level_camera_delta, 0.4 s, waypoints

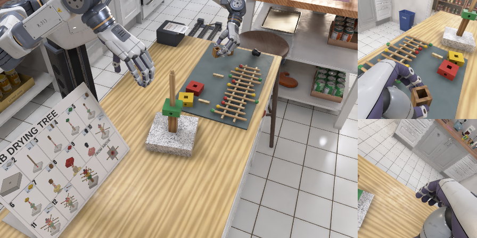R -117 501 678, -1 100 1, 91 1 -42, 80, tips 15 -1 124, 21 95 125, 4 94 125, -12 95 122, -28 94 107. L 178 781 1224, -64 72 -27, -39 -1 92, 24, tips 15 -27 125, 24 -66 125, 6 -65 126, -10 -40 60, -21 -40 54. Base. Camera 882, 0 70 71, 100 -1 0

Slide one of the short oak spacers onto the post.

R500500500500500500501t501500499i500500500r500499500l500501500 L462449414500477500485t501486496i499506498m500508497r500499497l500499497 B500500500
